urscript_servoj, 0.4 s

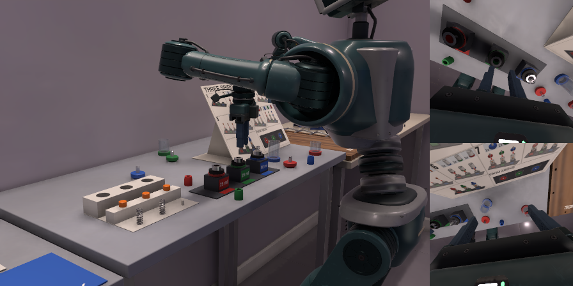R joints 97 65 -79 108 -82 105 -136, 419 -317 217, 0 0 -100, -1 -100 0, 110. L joints 100 19 -99 112 -84 81 -74, 358 15 119, 0 0 -100, 26 -97 0, 31. Torso joints 406. Base. Camera -346 1084 406, 59 -78 -22, -80 -60 0
servoj([1.6906, 1.1388, -1.3812, 1.8777, -1.4311, 1.8377, -2.3708]) # right
rq_move(0) # right
servoj([1.7411, 0.3364, -1.7248, 1.9530, -1.4589, 1.4189, -1.2874]) # left
rq_move(184) # left
set_torso([0.406])
set_base([0.000, 0.000, 0.0000])

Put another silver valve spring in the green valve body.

servoj([1.6931, 1.1381, -1.3802, 1.8769, -1.4297, 1.8407, -2.3703]) # right
servoj([1.7530, 0.6718, -1.7804, 2.1409, -1.5014, 1.4168, -1.4345]) # left
set_torso([0.405])
set_base([0.000, 0.000, 0.0002])
